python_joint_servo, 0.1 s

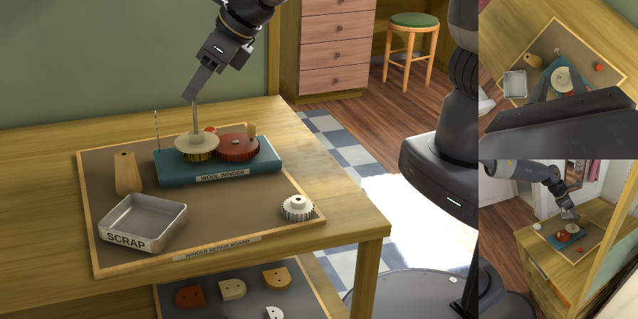R joints 6 25 84 -26 43 -135, 596 -120 169, 46 -34 -82, -59 -81 1, 44. Torso joints 458. Base. Camera 846 663 499, -34 -80 -50, -92 40 -2
arm.servo_j([0.102, 0.445, 1.470, -0.447, 0.742, -2.353])
arm.gripper.move(0.044)
torso.move(0.458)
base.move(0.000, 0.000, 0.000)

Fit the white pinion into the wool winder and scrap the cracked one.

arm.servo_j([0.101, 0.486, 1.516, -0.495, 0.665, -2.292])
